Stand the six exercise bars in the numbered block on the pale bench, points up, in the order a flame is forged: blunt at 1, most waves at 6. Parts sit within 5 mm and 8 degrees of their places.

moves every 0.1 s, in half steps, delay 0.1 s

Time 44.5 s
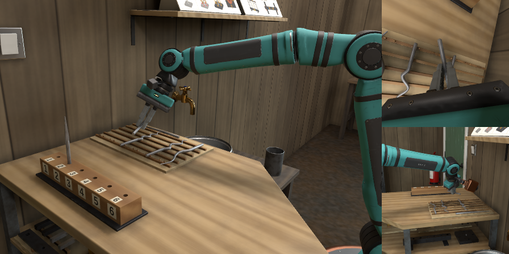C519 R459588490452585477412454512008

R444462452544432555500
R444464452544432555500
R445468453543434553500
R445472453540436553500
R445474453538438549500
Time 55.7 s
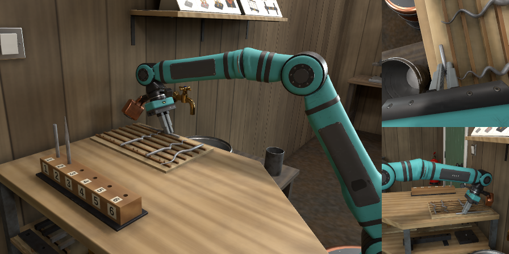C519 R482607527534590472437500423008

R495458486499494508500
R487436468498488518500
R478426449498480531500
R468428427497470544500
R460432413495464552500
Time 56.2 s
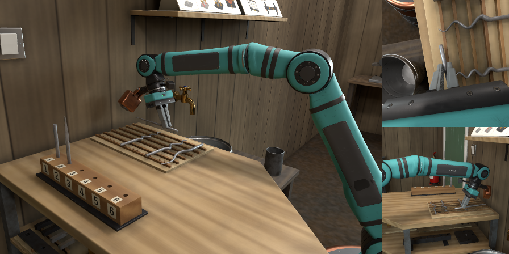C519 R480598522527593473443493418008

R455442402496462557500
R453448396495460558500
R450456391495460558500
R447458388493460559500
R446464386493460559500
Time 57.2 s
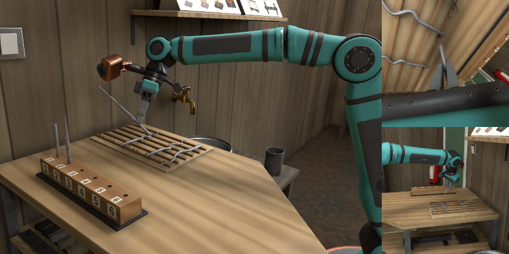C519 R459581479469589465512468406008

R443482381495460558500
R442486384495460558500
R440490385493462559500
R440496385492460557500
R439502386492460557500
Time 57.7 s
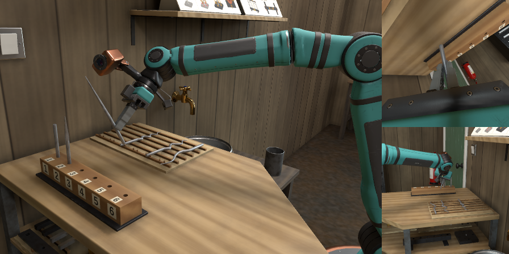C519 R447579456449571451549477416008

R438508389493462556500
R441516397494466551500
R446520411494470543500
R457522430496478532500
R467522450496484522500
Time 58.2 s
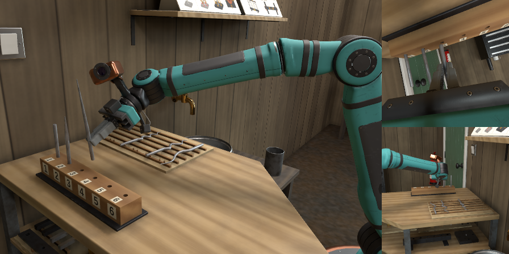C519 R435581435442549435573496432008

R481514470
hold
hold
hold
hold
hold
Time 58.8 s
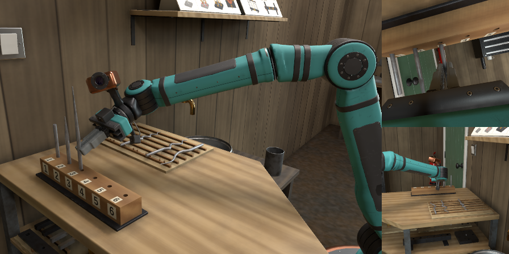C519 R431584430442544432576500436008

hold
R502496503
R503496505
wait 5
R503498500
R504502499
R503508500
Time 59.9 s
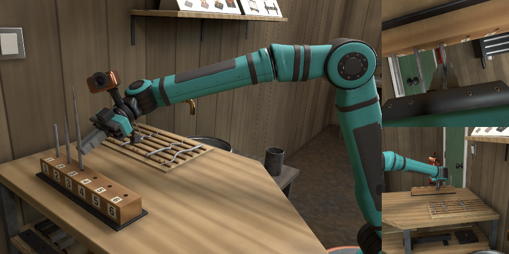C519 R432584430442544432576500435008

R503516500
R503524500
R503532500
R502536499
R500532500
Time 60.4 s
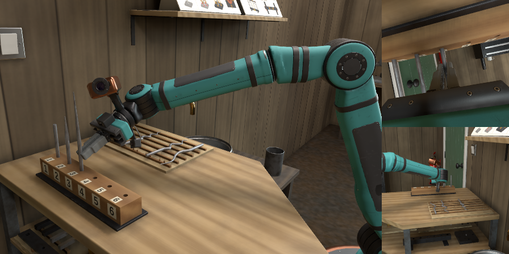C519 R432588430442544432576500436008

R501526502
R501516502
hold
R503500500
hold
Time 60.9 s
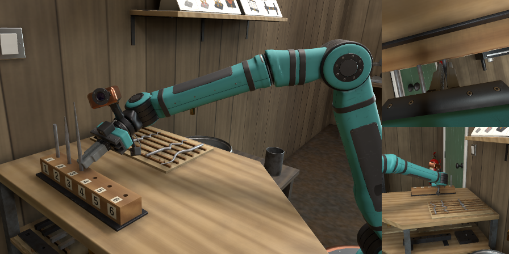C519 R431594430442544432576500435008

hold
R503498500500500500510
R503498500500500500505
hold
hold
hold
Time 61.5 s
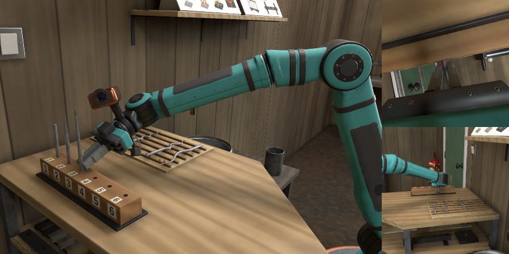C519 R432594430442544432576500435013

hold
hold
R513488515502500499523
R528478529505500497500
R548466550510500490500
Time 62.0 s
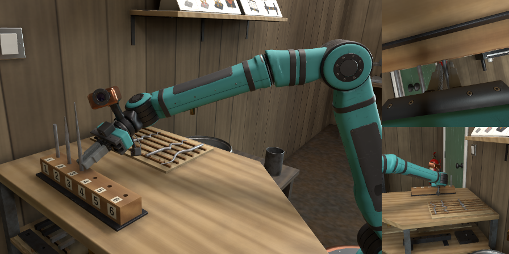C519 R432594430442545432576500435019

R562460559518500484500
R572462567528500478500
R576466566536500472500
R577472563538500468500
R577478560540500467500
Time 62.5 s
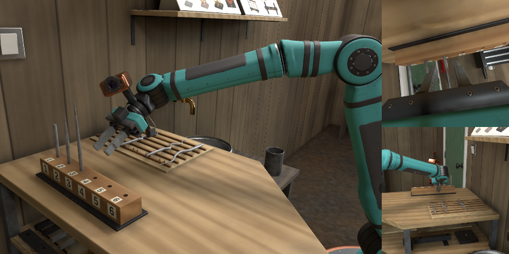C519 R443587441448559439576501436036

R577482560540500467500
R578486562540500467500
R580490561540500467500
R580492561540500467500
R582494560540500467500
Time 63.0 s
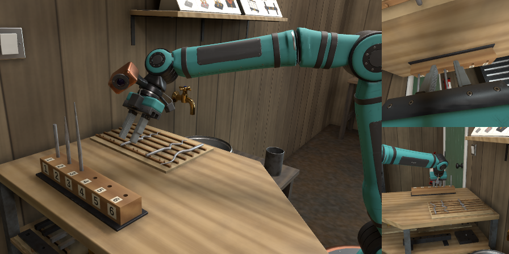C519 R458584453464583458577501436036

R584498560539500465500
R584502560539500465500
R584504560540500467500
R583510561540500467500
R583514559540500467500
